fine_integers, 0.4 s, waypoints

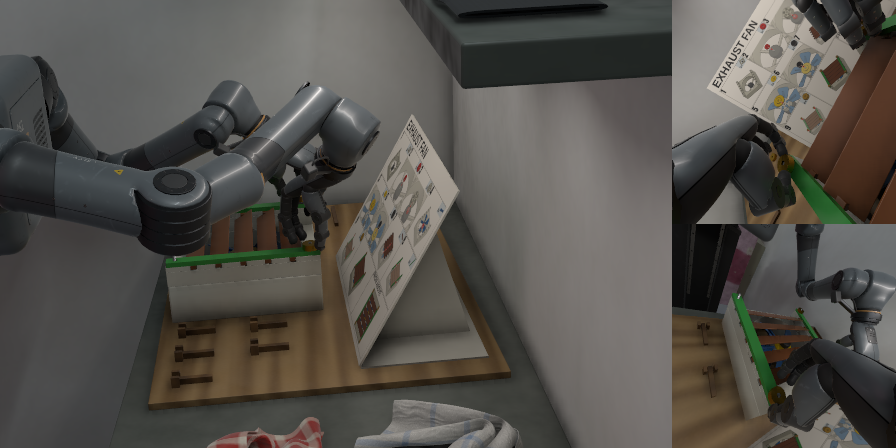R 534 22 139, 2 0 -100, -63 78 -1, 37, tips 17 20 124, 26 74 125, 6 74 124, -13 40 66. L 540 252 125, 16 21 -96, -94 33 -8, 9, tips 16 -28 107, 25 -62 109, 6 -45 64, -14 -42 57. Base. Camera 496 -1497 741, 5 93 -36, 100 -8 -5
53447,2162,13881,-10414,29457,-30,3746,1666,1971,12366,2595,7356,12482,560,7379,12443,-1313,4044,6644,53955,25204,12531,-16768,23482,1186,854,1637,-2818,10734,2531,-6193,10904,560,-4451,6407,-1351,-4236,5687,0,0,0

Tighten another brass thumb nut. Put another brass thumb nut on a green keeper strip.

53861,1549,14208,-10426,29837,2041,2117,1667,2836,12372,2454,6328,12490,560,6432,12456,-1319,4043,6654,53859,25242,12557,-16861,23423,1198,1093,1636,-2614,10741,2534,-6322,10911,560,-4447,6542,-1344,-4245,5708,3,0,-2
